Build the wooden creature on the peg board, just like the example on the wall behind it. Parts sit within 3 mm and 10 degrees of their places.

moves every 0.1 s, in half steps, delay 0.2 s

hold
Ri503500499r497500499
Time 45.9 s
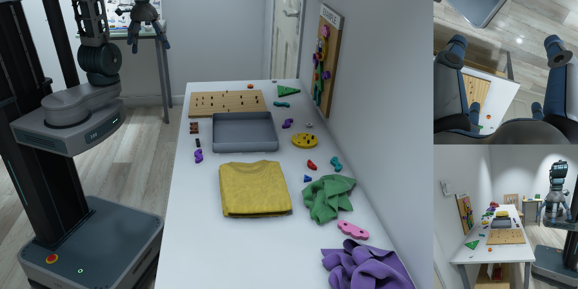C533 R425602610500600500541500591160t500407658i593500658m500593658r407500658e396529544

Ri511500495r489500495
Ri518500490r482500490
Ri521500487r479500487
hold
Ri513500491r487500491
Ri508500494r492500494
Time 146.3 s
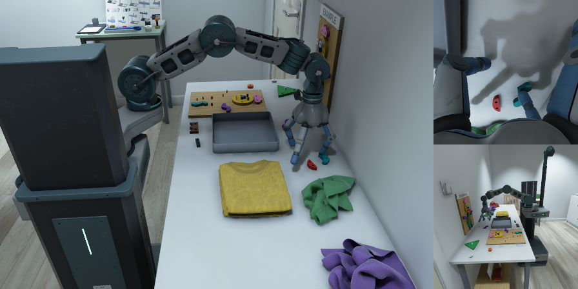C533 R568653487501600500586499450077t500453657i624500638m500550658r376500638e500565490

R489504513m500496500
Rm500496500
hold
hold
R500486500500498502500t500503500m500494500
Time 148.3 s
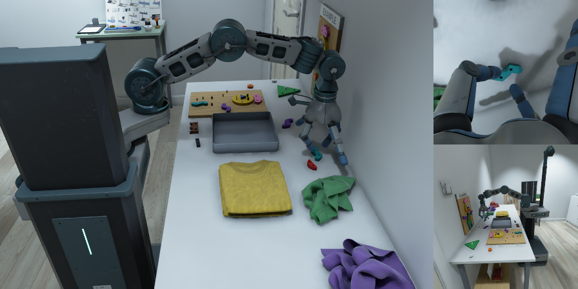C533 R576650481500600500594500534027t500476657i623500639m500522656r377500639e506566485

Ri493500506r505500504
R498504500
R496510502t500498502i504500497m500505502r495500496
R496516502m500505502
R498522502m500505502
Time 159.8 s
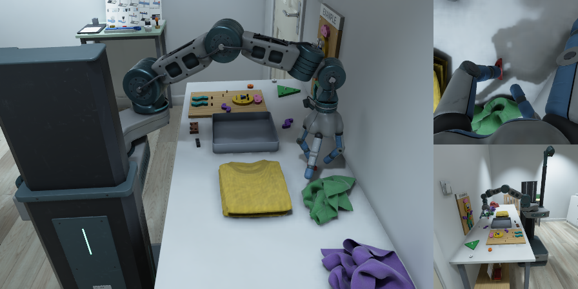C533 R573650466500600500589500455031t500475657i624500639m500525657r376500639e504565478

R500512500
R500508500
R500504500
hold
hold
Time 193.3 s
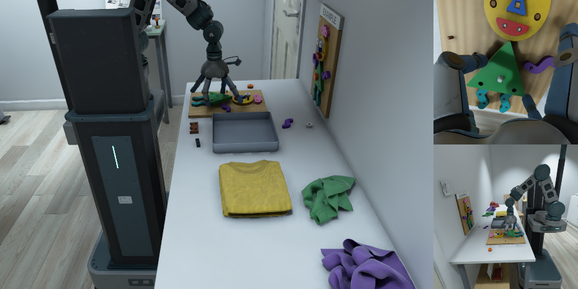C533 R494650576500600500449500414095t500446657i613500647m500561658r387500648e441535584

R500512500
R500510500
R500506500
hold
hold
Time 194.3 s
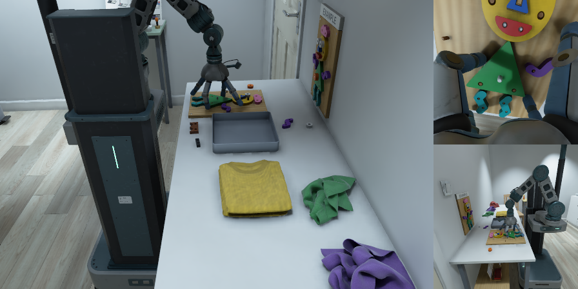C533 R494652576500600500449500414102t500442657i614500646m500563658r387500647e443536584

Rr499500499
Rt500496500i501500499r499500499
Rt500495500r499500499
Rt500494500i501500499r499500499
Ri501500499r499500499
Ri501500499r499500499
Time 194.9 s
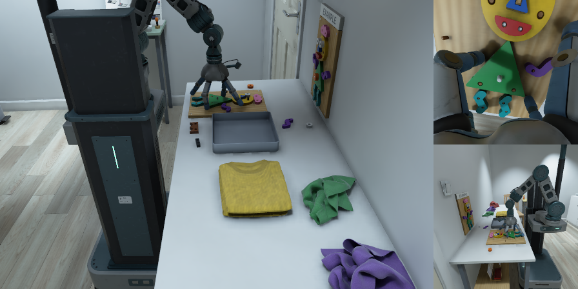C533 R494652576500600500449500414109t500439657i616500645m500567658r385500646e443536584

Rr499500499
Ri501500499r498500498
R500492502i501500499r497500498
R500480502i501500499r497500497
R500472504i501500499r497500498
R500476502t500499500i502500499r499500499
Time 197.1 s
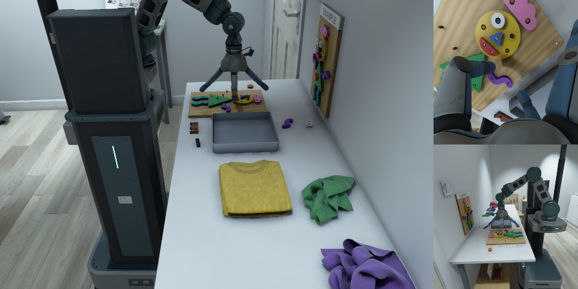C533 R515640564500600500506500400061t500465657i624500638m500544658r376500638e454539579

R570500456500424498500t500506499i498500502m500494498r502500502
R570500456500424498500t500501500i499500500m500498499r501500500
R572500455500426500500t500503499i498500501m500492499r502500502
R572500455500426500500t500499501i501500499m500498501r499500499
R574500453500426498500m500500501
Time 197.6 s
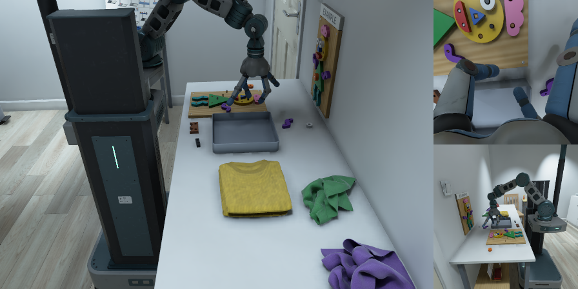C533 R533640552500600500569500427042t500472657i623500639m500533657r377500639e471546573

R576502453500426498500t500502499i500500501m500498499r501500501
R578510451500432498500t500499500i501500500m500499500r500500499
R576518453500438500500
R561530460500450500500m500500501r499500499
R544538472500464498500
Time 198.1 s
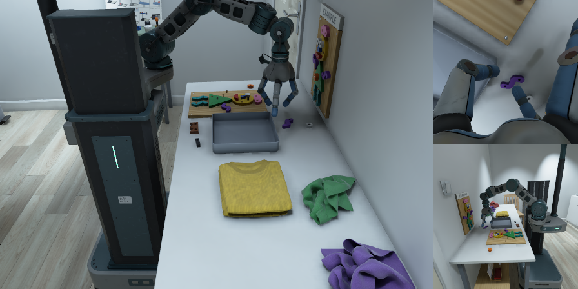C533 R553640539500600500599500485038t500473657i623500639m500529657r377500639e489554563

R523536488500480498500
R508526495500490498500
R502514500
hold
hold
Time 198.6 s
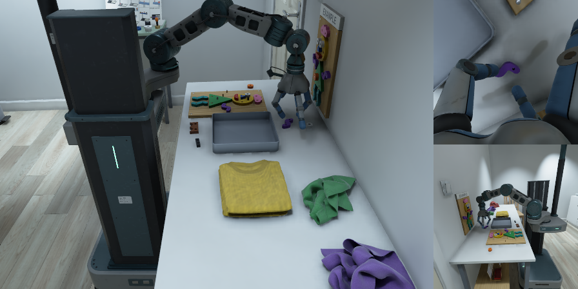C533 R563649533499600500599501514040t500471657i624500638m500529657r376500638e499562557

hold
R498506500
R498516500500502500500
R500524502
R500526500e500518502
R500522500
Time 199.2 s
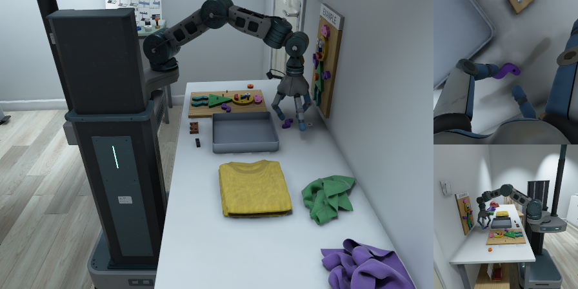C533 R563651533500600500599500514040t500471657i624500638m500529658r376500638e499563557

R500516500
hold
hold
hold
hold
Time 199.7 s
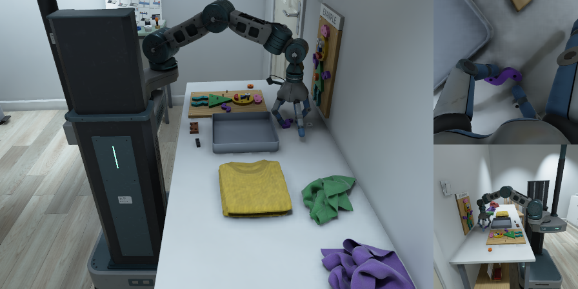C533 R563656533500600500599500513040t500471657i624500638m500529658r376500638e500566557

Rt500505500m500495500
hold
Rt500505500m500495500
Rt500505500m500495500
Rt500505500m500495500
Rt500505500m500495500
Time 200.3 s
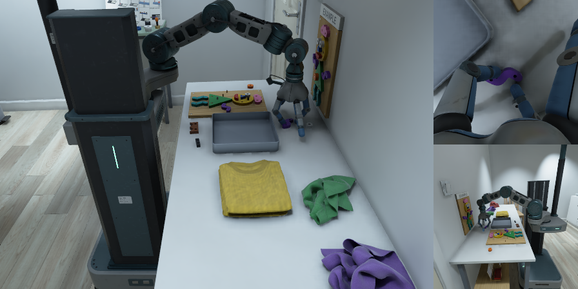C533 R563656533500600500599500513030t500476658i624500638m500525658r376500638e500566557

Rt500505500m500495500
Rt500505500m500495500
Rt500505500m500495500
Rt500505500m500495500
Rt500506500m500495500
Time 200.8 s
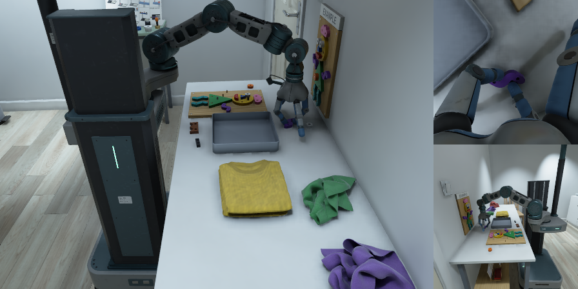C533 R563656533500600500599500513016t500483658i624500638m500518658r376500638e500566557

Rt500503498i499500500m500494497r501500501
Rt500506495i497500503m500488493r506500505
Rt500509494i493500506m500483490r507500506
R500498500m500485491
R498482500t500510495i493500505r507500505
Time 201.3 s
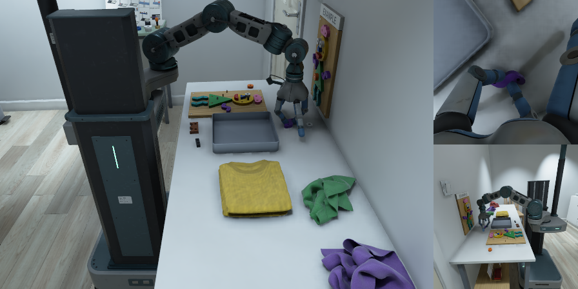C533 R563656533500600500599500513011t500486657i623500639m500515657r378500640e500566557

R496462502i493500505r507500505
R487442513i493500505r507500505
R475432530i493500505r507500505
R453436554i493500505r507500505
R432450574500498500500i493500505r507500504
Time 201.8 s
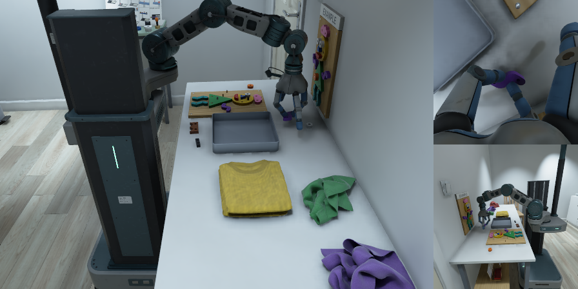C533 R561647535500600500599500513010t500486657i612500647m500515657r388500648e498562558

R420470588i493500504r507500504
R414486592500498502500r507500504
R412496594500498502500r507500504
R412498594500496502500i496500502
R412498594
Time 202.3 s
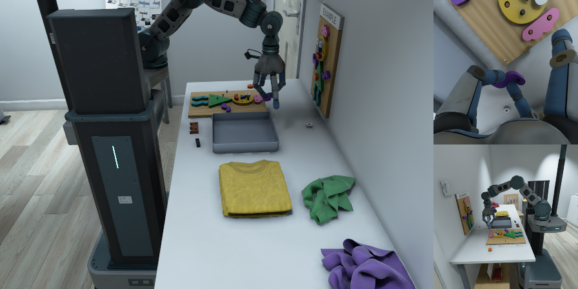C533 R543638556501600500599499515010t500486657i603500653m500515657r398500654e479549572

R412500592500498502500i496500502
R412500592500498502500
R412502594
R418510590500498500500
R425520581500496500500
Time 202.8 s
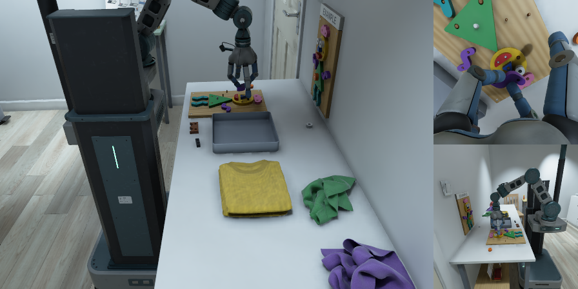C533 R519638580500600500599500517010t500486657i599500655m500515657r402500656e457540584

R443532561500498502500
R463542539
R484540520
R495528507
R498514500
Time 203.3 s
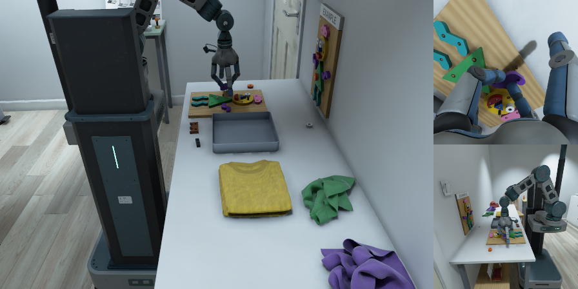C533 R504646597500600500598500518010t500486657i598500656m500515657r402500656e446538591

hold
R500500500
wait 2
R500500500500496500500
R500502500500490500500
R498506502500490500500
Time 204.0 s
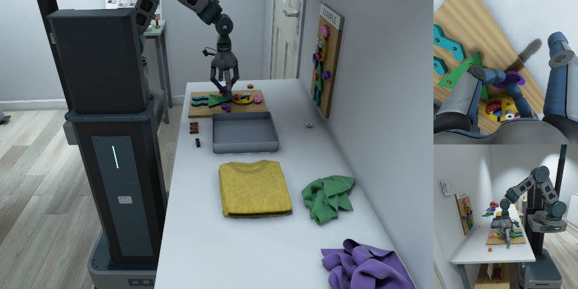C533 R504648597500600500598500518010t500486657i598500656m500515657r402500656e447539591

R498510502500494500500
R500512500
R500512500
R500510500
R500510500
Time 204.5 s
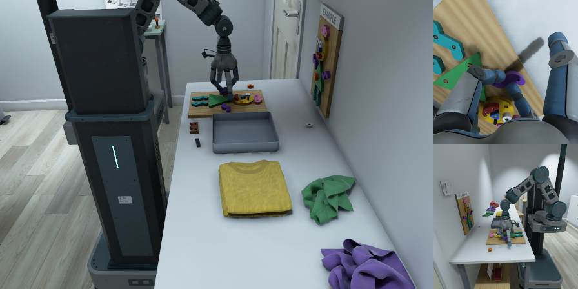C533 R504650597500600500597500524010t500486657i598500656m500515657r402500656e448540592

R500510500
hold
hold
hold
Rt500505498m500492496
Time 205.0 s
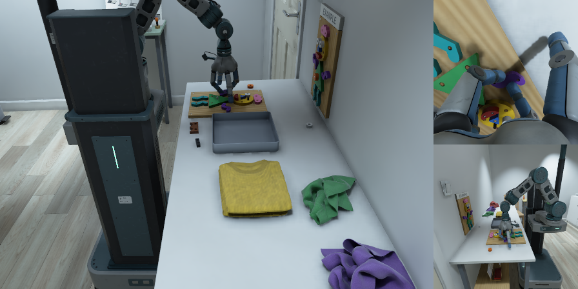C533 R504652597500600500597500524010t500486657i598500656m500515657r402500656e449540592

Rt500501500m500499500
Rt500498500m500502500
Rt500496500m500504500
Rt500490499i506500497m500509499r494500497
Rt500485500i515500491m500514500r485500491
Rt500489500m500511500r482500488
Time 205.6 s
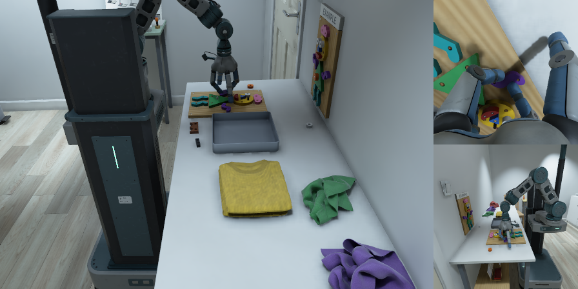C533 R504652597500600500597500524014t500484657i598500656m500517657r402500656e449540592

Ri514500490r482500488
Ri513500490m500502500r487500490
Ri510500492r491500493
R500492498
R500478500i504500497r497500497
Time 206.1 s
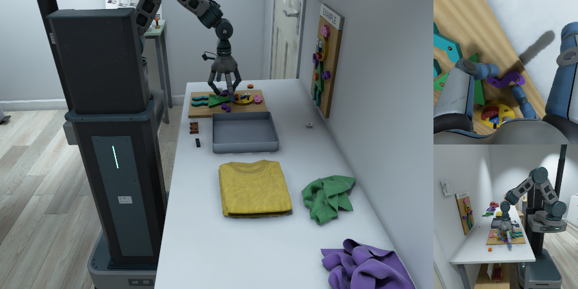C533 R504652597500600500597500524040t500470657i616500645m500530657r381500643e449540592

R509468507500496500500i503500498
R528466522500492500500
R550474542500482500500e522514516
R574486562500472500500e547530526
R587496572500464500500
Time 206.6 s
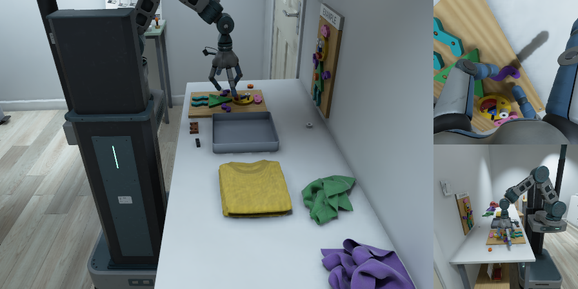C533 R506646599500600500596500527040t500470657i624500638m500530657r376500638e448539592

R589502576500462500500
R581506569500466500500
R565512556502474498500
R546518538502484498500
R524522520
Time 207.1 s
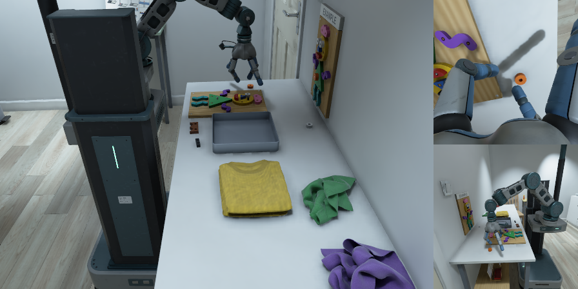C533 R527645617499600499584501554040t500470657i624500638m500530657r376500638e464549600

R509518507
R502510502502498500500
hold
hold
hold
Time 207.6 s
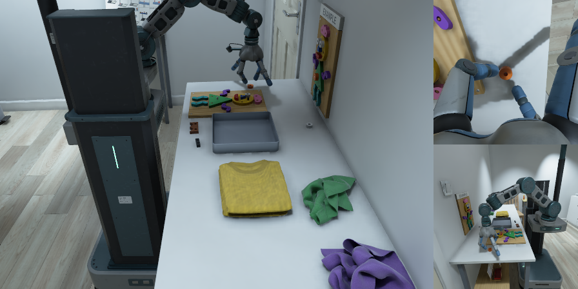C533 R533649622500600500580500560040t500470657i624500638m500530657r376500638e471554603

R498506500
R498514500
R498522500
R500526500
R500524498
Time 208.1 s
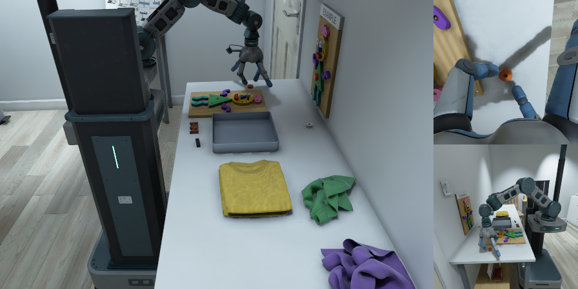C533 R533651622500600500580500560040t500470657i624500638m500530657r376500638e471554603

R500518498
hold
R500502502
hold
hold
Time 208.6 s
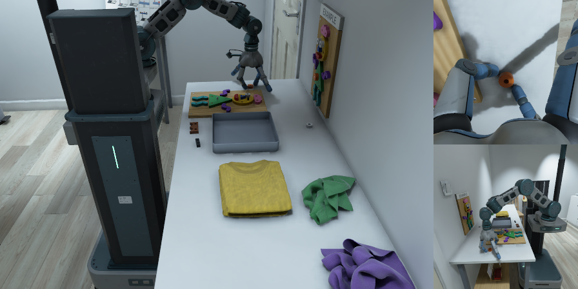C533 R533656622500600500580500560040t500470657i624500638m500530657r376500638e473556603

hold
Rt500504500m500496500
hold
Rm500496500
Rt500504500m500496500
Rt500504500m500496500
Rm500496500
Rt500504500m500496500
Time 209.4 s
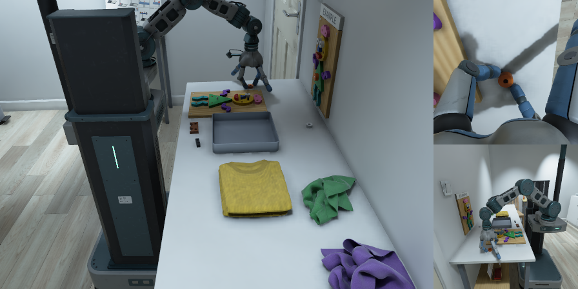C533 R533656622500600500580500560032t500475657i624500638m500525657r376500638e473556603

Rt500504500m500496500
Rt500501500m500498499
Rt500504498i498500502m500492496r502500502
Rt500507496i494500505m500486493r506500505
Rt500509495i493500506m500485493r507500506
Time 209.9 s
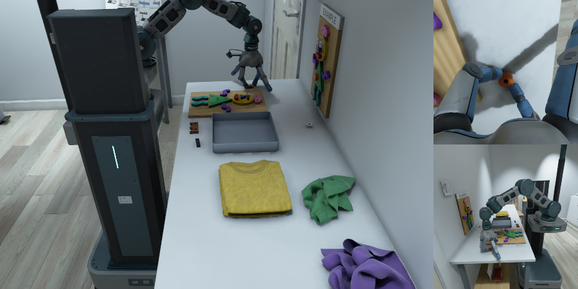C533 R533656622500600500580500560025t500478658i624500638m500522658r376500638e473556603

R500492500i493500506r507500506
R500476500t500509496i493500505r507500505
R493458493i493500505r507500505
R484444481i493500505r507500505
R466444461500498500500i493500505r507500505
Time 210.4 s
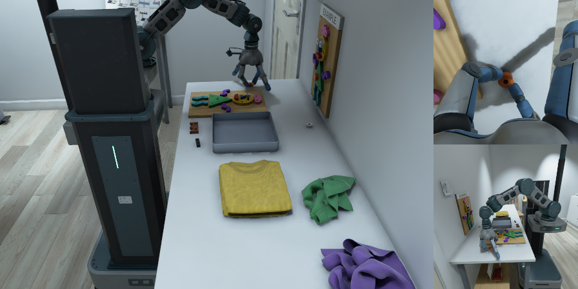C533 R533651622500600500580500560022t500480656i614500647m500521657r386500647e471554603

R446454439498496500500i493500505r507500505
R431470422498494500500i493500504r506500504
R424484412500492500500i497500502r503500502
R421494409500492502500
R421498409498494502500i498500501
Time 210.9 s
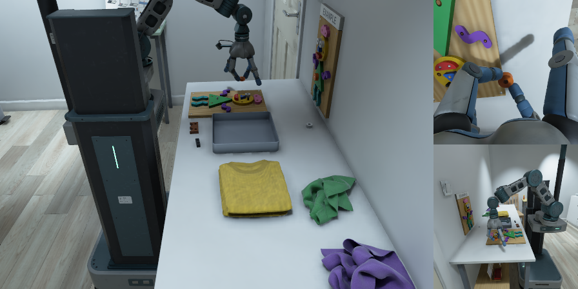C533 R521641608501600500578499563022t500480656i605500653m500521657r394500652e459544597

R424500414498494502500i499500500r499500499
R429502420
R440506431498496502500i499500500m500485493
R455512448i496500502r502500501
R471516466i495500502r504500502
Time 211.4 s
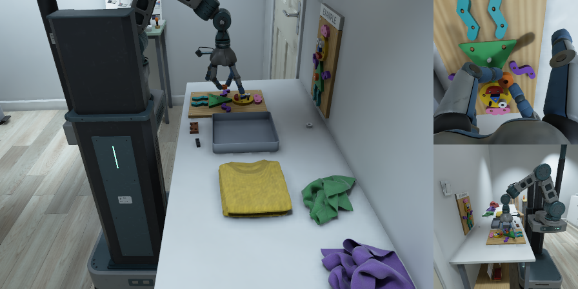C533 R501641585500600501574499567022t500480656i603500653m500521657r394500652e443536588

R484518483
R495514492500500500500i496500502r504500502
R500508498
Rr504500502
hold
